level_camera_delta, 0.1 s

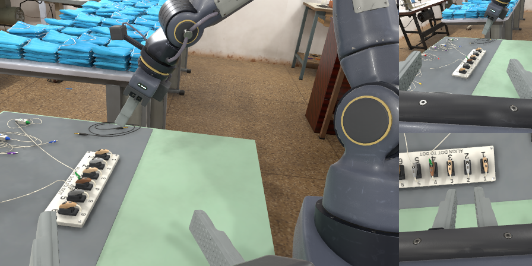R -126 297 605, -46 88 6, 6 -4 100, 22. L -33 188 187, -39 7 92, 90 23 37, 110. Camera 448, 4 47 88, 100 -10 0

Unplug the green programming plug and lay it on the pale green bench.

R463524472496501492501 L500500500500500500500
